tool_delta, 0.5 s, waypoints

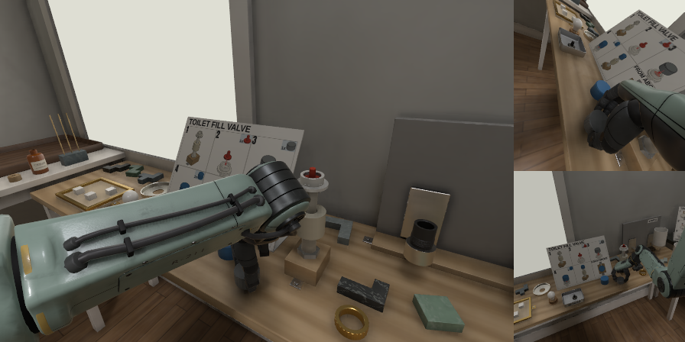R -32 380 395, 0 100 0, -24 0 97, 43, tips 20 26 148, 31 89 150, 8 87 149, -14 48 76. Base. Camera 416, -1 38 92, 100 4 0

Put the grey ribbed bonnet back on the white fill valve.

R479516408500501470485t501513497i499490498m500493498r500501494 B500500500
